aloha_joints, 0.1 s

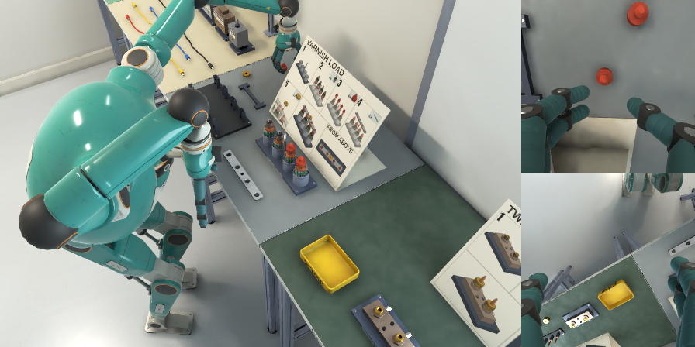R joints 37 136 25 106 -36 103 130, 328 -293 362, 0 0 -100, 0 100 0, 126, tips 0 -75 146, 12 74 147, -12 74 147. L joints 119 94 -99 83 -73 81 40, 525 483 98, 1 0 -100, 88 47 1, 40, tips 0 29 145, 12 -28 147, -12 -28 147. Torso joints 386. Base. Camera 479 -905 1144, -4 65 -76, 100 1 -4
[2.070, 1.639, -1.724, 1.444, -1.282, 1.411, 0.696, 0.32, 0.000, 0.029, 0.145, 0.012, -0.028, 0.147, -0.012, -0.028, 0.147, 0.643, 2.373, 0.430, 1.857, -0.630, 1.800, 2.269, 1.00, 0.000, -0.075, 0.146, 0.012, 0.074, 0.147, -0.012, 0.074, 0.147, 0.386, 0.000, 0.000, 0.000]

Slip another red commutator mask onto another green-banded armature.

[2.003, 1.642, -1.736, 1.473, -1.290, 1.329, 0.702, 0.31, 0.000, 0.029, 0.145, 0.012, -0.027, 0.147, -0.012, -0.028, 0.147, 0.643, 2.374, 0.431, 1.857, -0.630, 1.800, 2.269, 1.00, 0.000, -0.075, 0.146, 0.012, 0.074, 0.147, -0.012, 0.074, 0.147, 0.386, 0.000, 0.000, 0.000]
